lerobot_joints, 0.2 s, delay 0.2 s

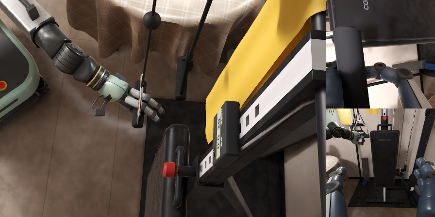R joints 25 97 68 84 -73 7, 654 -200 1092, 68 73 -7, 73 -68 3, 126, tips 0 -75 146, 12 74 147, -12 74 147. L joints 0 100 223 -32 -38 34, 894 252 1066, 86 33 -39, -36 -13 -92, 2, tips 0 -21 111, 12 -40 147, -12 -42 146. Torso joints 543. Camera 1106 -32 2117, -18 29 -94, 66 75 10
{"right_j1.pos": 25.2, "right_j2.pos": 96.6, "right_j3.pos": 68.0, "right_j4.pos": 83.7, "right_j5.pos": -72.6, "right_j6.pos": 6.7, "right_grip.pos": 100, "right_thumb_x.pos": 0.0, "right_thumb_y.pos": -74.9, "right_thumb_z.pos": 145.6, "right_index_x.pos": 11.5, "right_index_y.pos": 73.6, "right_index_z.pos": 146.7, "right_middle_x.pos": -11.5, "right_middle_y.pos": 73.6, "right_middle_z.pos": 146.8, "left_j1.pos": 0.3, "left_j2.pos": 99.6, "left_j3.pos": 223.5, "left_j4.pos": -31.6, "left_j5.pos": -38.2, "left_j6.pos": 33.9, "left_grip.pos": 2, "left_thumb_x.pos": 0.0, "left_thumb_y.pos": -21.5, "left_thumb_z.pos": 110.8, "left_index_x.pos": 11.5, "left_index_y.pos": -39.6, "left_index_z.pos": 146.7, "left_middle_x.pos": -11.5, "left_middle_y.pos": -42.0, "left_middle_z.pos": 146.5, "t1.pos": 542.7}

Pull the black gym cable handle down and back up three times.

{"right_j1.pos": 25.2, "right_j2.pos": 96.6, "right_j3.pos": 68.5, "right_j4.pos": 83.7, "right_j5.pos": -72.6, "right_j6.pos": 6.8, "right_grip.pos": 100, "right_thumb_x.pos": 0.0, "right_thumb_y.pos": -74.9, "right_thumb_z.pos": 145.6, "right_index_x.pos": 11.5, "right_index_y.pos": 73.6, "right_index_z.pos": 146.8, "right_middle_x.pos": -11.5, "right_middle_y.pos": 73.6, "right_middle_z.pos": 146.8, "left_j1.pos": 0.2, "left_j2.pos": 109.5, "left_j3.pos": 253.0, "left_j4.pos": -26.9, "left_j5.pos": -46.1, "left_j6.pos": 27.4, "left_grip.pos": 0, "left_thumb_x.pos": 0.0, "left_thumb_y.pos": -24.5, "left_thumb_z.pos": 104.8, "left_index_x.pos": 11.5, "left_index_y.pos": -36.5, "left_index_z.pos": 147.2, "left_middle_x.pos": -11.5, "left_middle_y.pos": -35.9, "left_middle_z.pos": 147.1, "t1.pos": 542.2}
